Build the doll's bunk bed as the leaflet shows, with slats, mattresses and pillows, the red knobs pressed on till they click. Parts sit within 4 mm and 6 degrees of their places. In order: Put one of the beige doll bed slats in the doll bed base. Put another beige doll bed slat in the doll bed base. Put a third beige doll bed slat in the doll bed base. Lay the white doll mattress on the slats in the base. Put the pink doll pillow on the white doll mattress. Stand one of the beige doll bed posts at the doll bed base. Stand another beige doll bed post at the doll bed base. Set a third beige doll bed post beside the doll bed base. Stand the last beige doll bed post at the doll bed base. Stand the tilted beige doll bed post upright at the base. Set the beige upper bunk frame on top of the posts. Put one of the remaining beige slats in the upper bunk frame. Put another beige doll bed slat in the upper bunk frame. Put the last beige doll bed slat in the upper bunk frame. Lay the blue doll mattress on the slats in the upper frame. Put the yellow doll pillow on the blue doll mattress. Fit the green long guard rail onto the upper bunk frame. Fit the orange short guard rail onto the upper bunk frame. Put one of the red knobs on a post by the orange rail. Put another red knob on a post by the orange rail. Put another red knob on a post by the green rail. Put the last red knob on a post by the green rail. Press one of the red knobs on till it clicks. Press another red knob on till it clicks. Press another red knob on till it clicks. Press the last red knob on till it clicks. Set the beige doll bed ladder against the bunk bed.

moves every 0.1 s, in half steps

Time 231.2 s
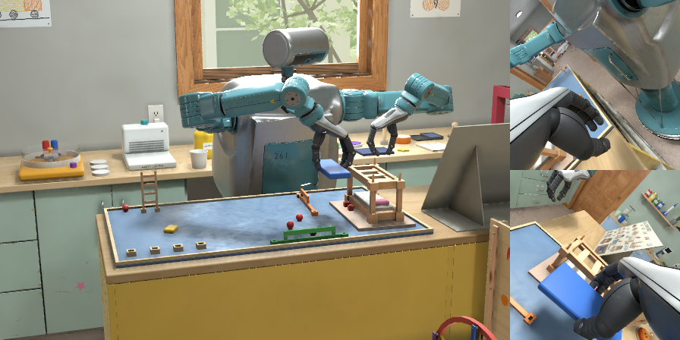C514 R550608703500600500598500521053t515511624i524579625m507579625e460575719 L596619785500600500599500516022t515472624i523435625m506435625e653589846

R599462530e588468506
R600472532500502500500e590474511
R597484529500504500500
R582504524
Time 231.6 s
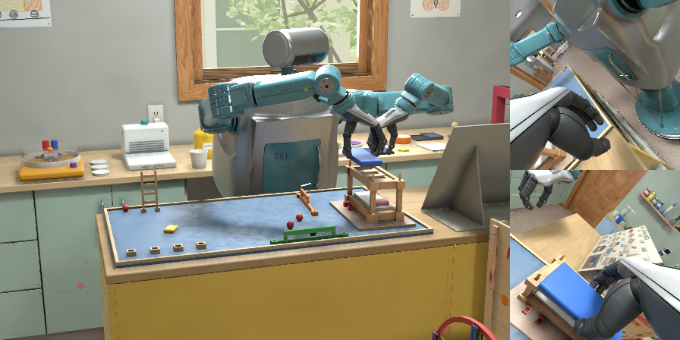C514 R571603709499600500598501520053t515511624i524579625m507579625e479569721 L596619785500600500599500516022t515472624i523435625m506435625e653590846

R561526518499502498500
R536534511
R515532505
R504518502
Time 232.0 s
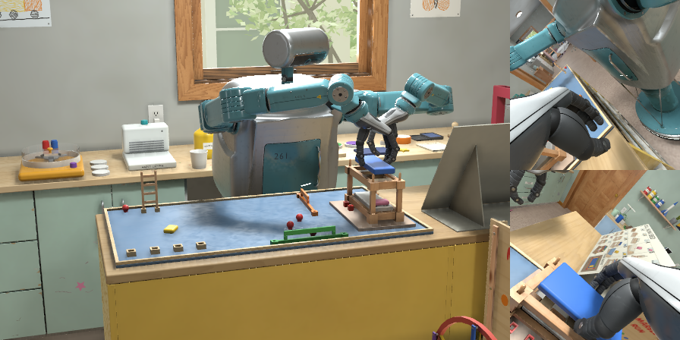C514 R577609711500600500598501519053t515511624i524579625m507579625e486572722 L596619785500600500599500516022t515472624i523435625m506435625e653590846

hold
hold
R497508500499500498500
R497514500
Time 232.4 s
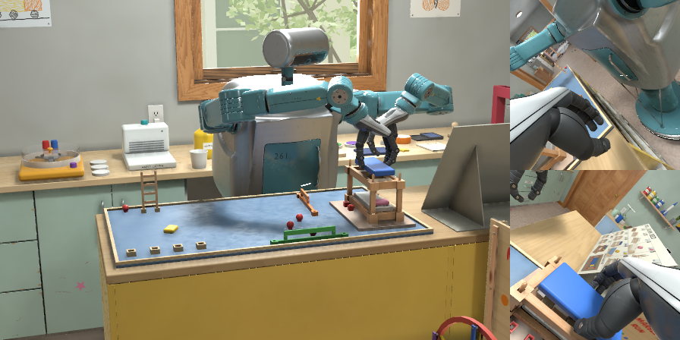C514 R577611711500600499598500519053t515511624i524579625m507579625e486573722 L596619785500600500599500516022t515472624i523435625m506435625e653590846

R499518498
R499518498500498500500
R500512500
R500504500
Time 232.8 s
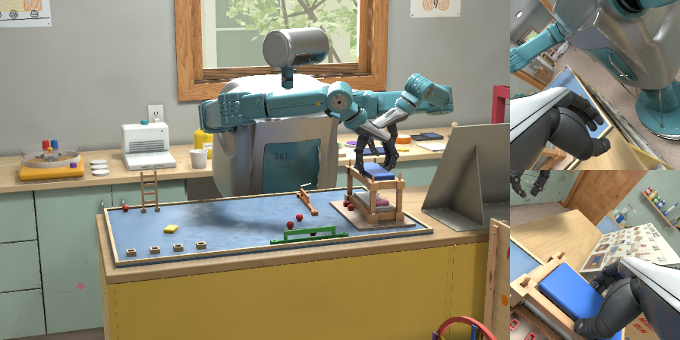C514 R577614711500600499598500520053t515511624i524579625m507579625e485575721 L596619785500600500599500516022t515472624i523435625m506435625e653590846

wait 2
Rt500508500i500496500m500495500
Rt499500500i500499500m500499500
Rt500499500i500501500m500501500
Rt500499500i500502500m500502500
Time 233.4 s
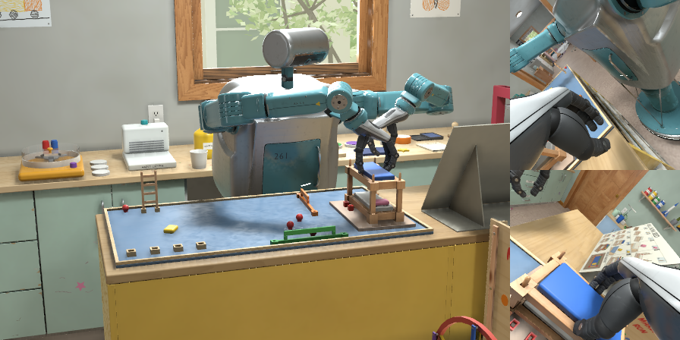C514 R577614711500600499598500520056t515509624i524580625m507580626e485575721 L596619785500600500599500516022t515472624i523435625m506435625e653590846

Rt500499500i500503500m500503500
Rt500498500i500503500m500503500
Rt500495500i500506500m500508500
Rt500496500
